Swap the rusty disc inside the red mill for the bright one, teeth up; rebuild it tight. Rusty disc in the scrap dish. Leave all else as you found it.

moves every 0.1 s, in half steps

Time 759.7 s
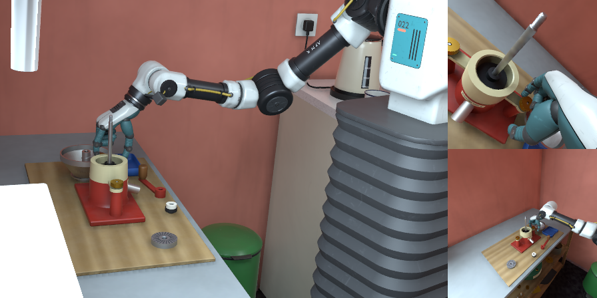C520 R442654652499600500409499459035t515514624i515584626m506544574r490541566l479539559e541613684

R520496502i501495500
R520498502500502500500i500494500
R520498502i500493500
R526498519500504500500i499493500
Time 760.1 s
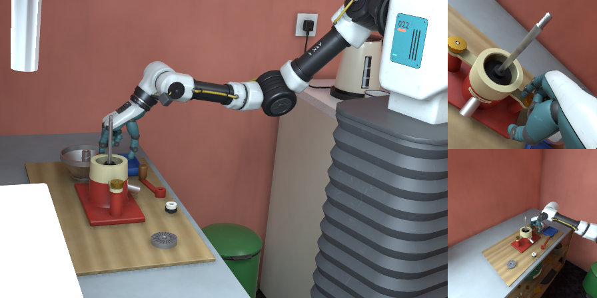C520 R446654653499600500408499460033t515514624i516580626m506544574r490541566l479539559e544614686

R526496541500504500500i499493499
R502496551500506500500
R469494544500506500500i499500500
R454496509i499504500
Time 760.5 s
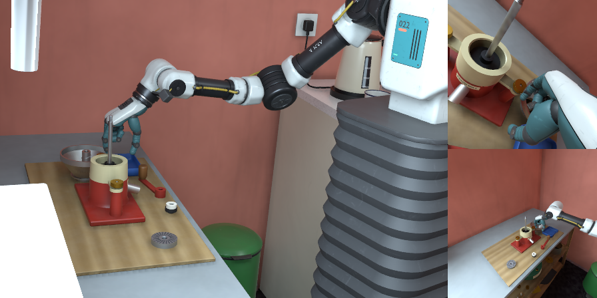C520 R444654662499600500407499463031t515514624i515576625m506544574r490541566l479539559e545612693

R458496472502504499500
R464498452502506499500
R466500451500506500500i501503500
R477500466i502502500
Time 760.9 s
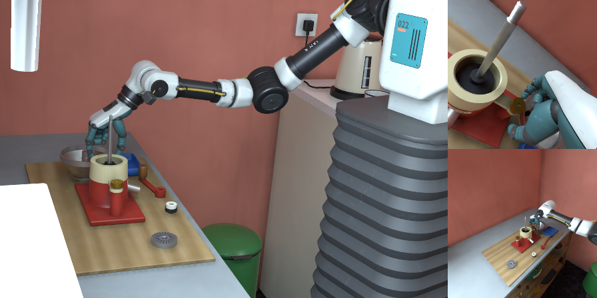C520 R436654654500600500406500467032t515514624i515579625m506544574r490541566l479539559e538611680

R490498487i501501500
hold
hold
R504496500i499499500
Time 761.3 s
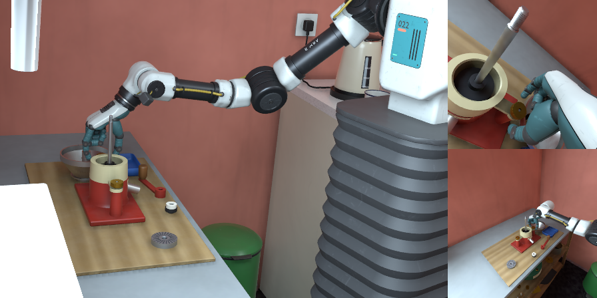C520 R435654653500600500406500467033t515514624i516580625m506544574r490541566l479539559e536610677

R512496497
R532494493501502502500
R549492492
R556492493500502500500
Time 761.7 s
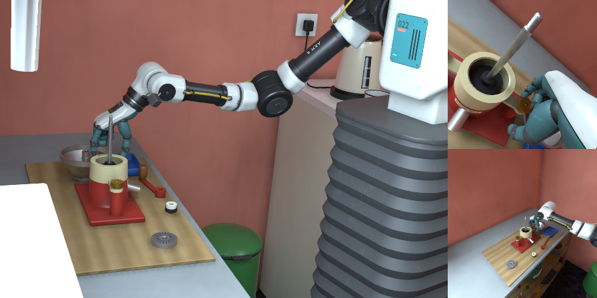C520 R441654652499600501405499468034t515514624i514583625m506544574r490541566l479539559e541613681

R552494504
R546498526499502498500
R527498547i500492500
R490498557502504499500i499493500
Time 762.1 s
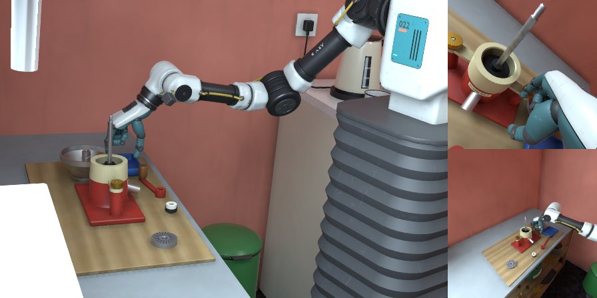C520 R448654657499600500405499468032t515514624i516578625m506544574r490541566l479539559e547615690

R458496540i498497500
R451496497500504500500i499501500
R466496462i500502500
R491496447i500503500
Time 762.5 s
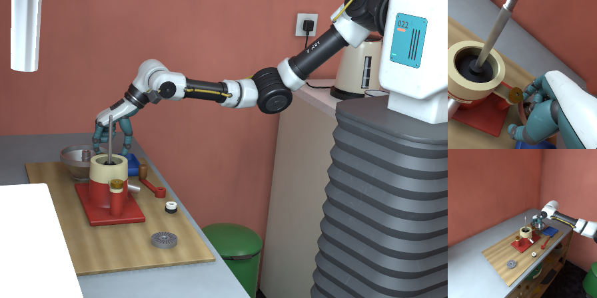C520 R440654658500600501404500471033t515514624i513580625m506544574r490541566l479539559e541612685

R514496451500502500500
R538496466500502500500
R551496491500502500500i502495500
R550498524500502500500i502493500
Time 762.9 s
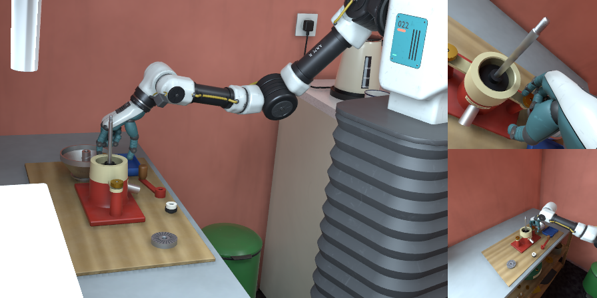C520 R446653652499600500404499472035t515514624i516585625m506544574r490541566l479539559e544615683

R531498548i501491500
R494498557500504500500i499492500
R462498538
R453498496i499501500
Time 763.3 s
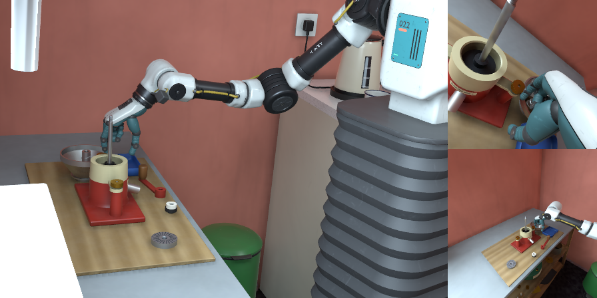C520 R443654661499600500404499474030t515514624i516575625m506544574r490541566l479539559e545613690

R465496463502502499500i499503500
R488496446i499506500
R513496449500502500500i501505500
R537496465
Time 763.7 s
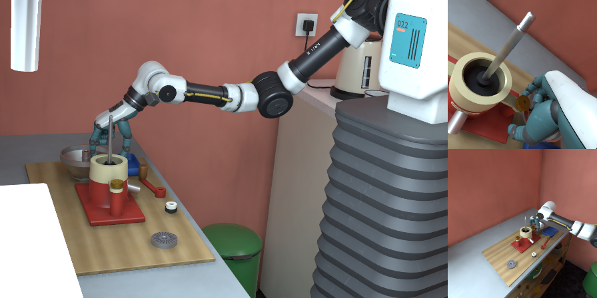C520 R441654652500600500403500475035t515514624i514585625m506544574r490541566l479539559e541614680

R551496491500502500500i502496501
R551496522i501495501
R532498545500502500500i500492500
R496500556500504500500i499492500
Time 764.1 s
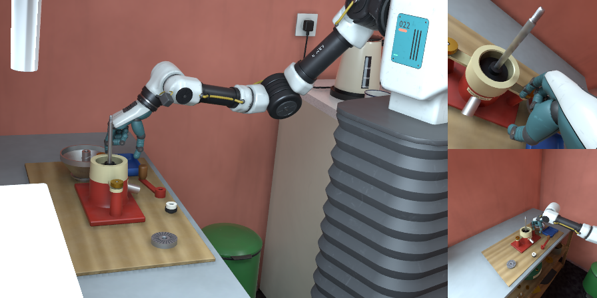C520 R449654656499600500403500476032t515514624i517578626m506544574r490541566l479539559e547616688

R464498542i497496499
R452496501500504500500i498500500
R463496466i499502500
R487496449i500504500
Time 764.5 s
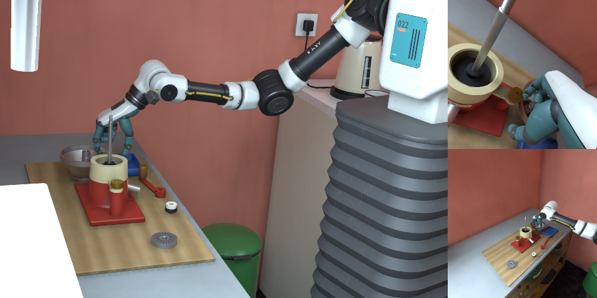C520 R440654657500600500402500479032t515514624i513579625m506544574r490541566l479539559e542613684

R511496450501502502500
R536496463i502499500
R551496487500502500500i502495500
R554498518i502493500
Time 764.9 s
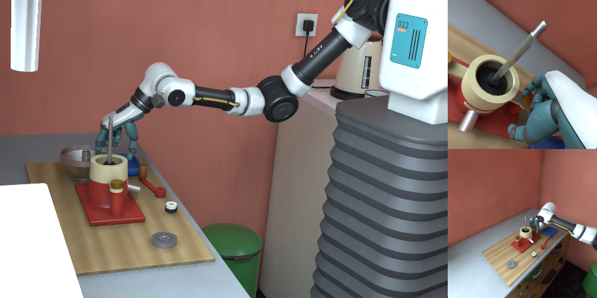C520 R446653651499600500402499480035t515514624i516585625m506544574r490541566l479539559e545616681

R536498543500502500500i501491500
R498498557
R466498543502504499500i499497500
R453498503i499501500
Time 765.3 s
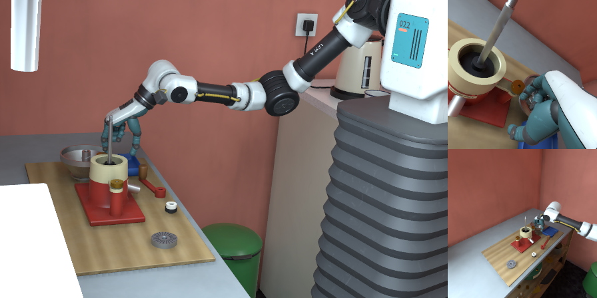C520 R444654660499600500402499481030t515514624i517575625m506544574r490541566l479539559e546614688

R463498466i499503500
R484496448500502500500i499507500
R508496449i500504500
R534498463500502500500
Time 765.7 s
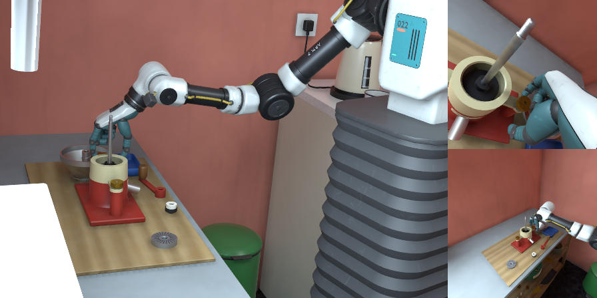C520 R441653651500600500402500482034t515514624i515583625m506544574r490541566l479539559e542614678

R550498489
R553496521500502500500i500496500
R533496542500504500500
R495496554i499499500
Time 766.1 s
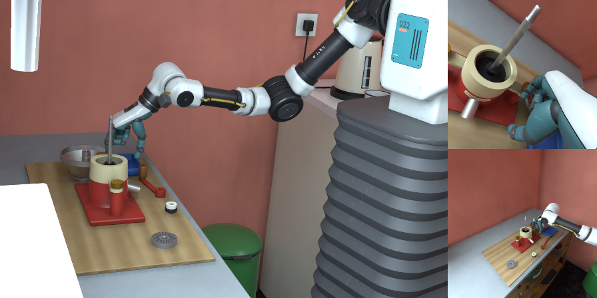C520 R449654656499600500401499484032t515514624i515579625m506544574r490541566l479539559e548617685

R466496537500502500500
R452494501500502500500i500501500
R462496468
R481496451501502502500
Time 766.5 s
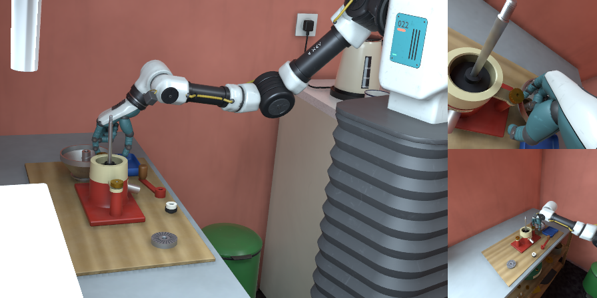C520 R440653656500600500401500486034t515514624i514582625m506544574r490541566l479539559e542614682

R509496450501502502500
R533496466500502500500
R548498490500502500500i501495500
R552498519500502500500
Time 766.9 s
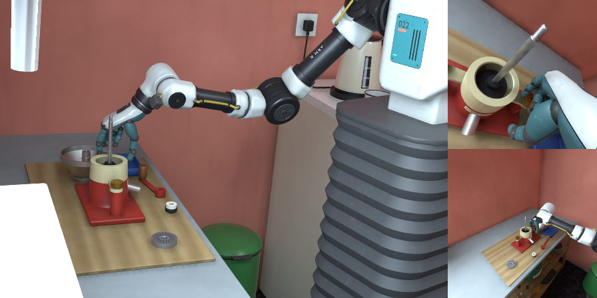C520 R446653650499600500401499487033t515514624i516580625m506544574r490541566l479539559e545617678

R535498541500504500500i500495500
R499496553i499499500
R468496538i499501500
R453496503500502500500i499502500
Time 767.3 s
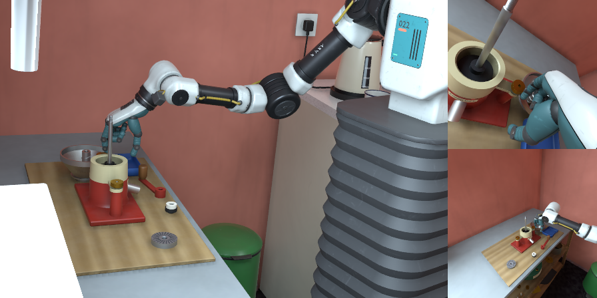C520 R445653659499600500401499489032t515514624i515578625m506544574r490541566l479539559e546616686

R451498473
R454500463500502500500
R462500468
R480498485
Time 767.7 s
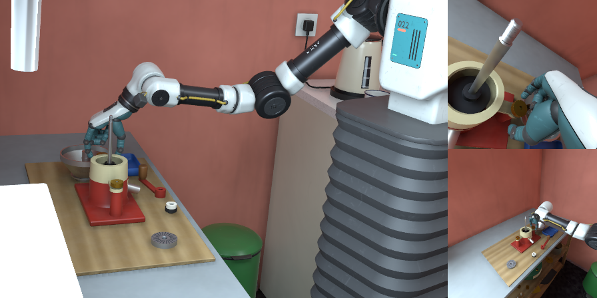C520 R436654653500600500400500490033t515514624i515580625m506544574r490541566l479539559e539612675

R496496495
R504496500501502502500
Rt500510500i500490500
Rt500512500i500488500
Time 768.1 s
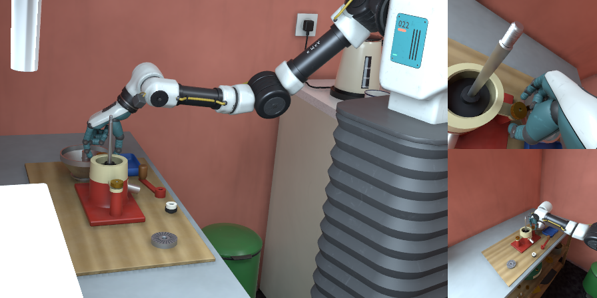C520 R435654653499600500400499491026t515518624i515575625m506544574r490541566l479539559e538612674

Rt500512500i500488500
Rt500510500i501489500
R502496499t500503500i500495500
Rt500500499i500498499
